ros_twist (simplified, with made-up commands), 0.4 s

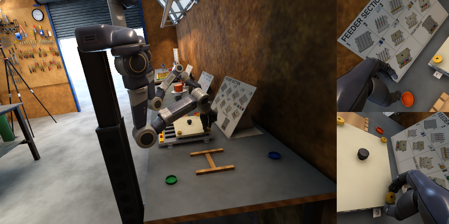R 388 -12 73, -1 0 -100, 50 86 0, 36, tips 15 21 125, 23 72 125, 6 73 125, -10 40 66, -21 39 59. L 404 349 143, 0 0 -100, -94 34 0, 27, tips 15 -26 124, 24 -68 126, 6 -68 125, -10 -41 66, -21 -39 59. Base. Camera 189 -947 519, 1 94 -33, 99 -5 -14

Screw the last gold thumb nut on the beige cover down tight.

right_twist: {linear: {x: -0.001, y: 0.000, z: -0.001}, angular: {x: 0.00, y: 0.00, z: 0.02}}
right_gripper: {position: 0.027}
right_thumb: {thumb_x: 0.000, thumb_y: 0.014, thumb_z: 0.000}
right_index: {index_x: 0.000, index_y: -0.011, index_z: 0.000}
right_middle: {middle_x: 0.001, middle_y: -0.012, middle_z: 0.000}
right_ring: {ring_x: 0.000, ring_y: 0.000, ring_z: 0.000}
right_little: {little_x: 0.000, little_y: 0.000, little_z: 0.000}
left_twist: {linear: {x: 0.000, y: 0.000, z: 0.000}, angular: {x: 0.00, y: 0.00, z: 0.00}}
left_gripper: {position: 0.027}
left_thumb: {thumb_x: 0.000, thumb_y: 0.000, thumb_z: 0.000}
left_index: {index_x: 0.000, index_y: 0.000, index_z: 0.000}
left_middle: {middle_x: 0.000, middle_y: 0.000, middle_z: 0.000}
left_ring: {ring_x: 0.000, ring_y: 0.000, ring_z: 0.000}
left_little: {little_x: 0.000, little_y: 0.000, little_z: 0.000}
cmd_vel: {linear: {x: 0.000, y: 0.000}, angular: {z: 0.000}}
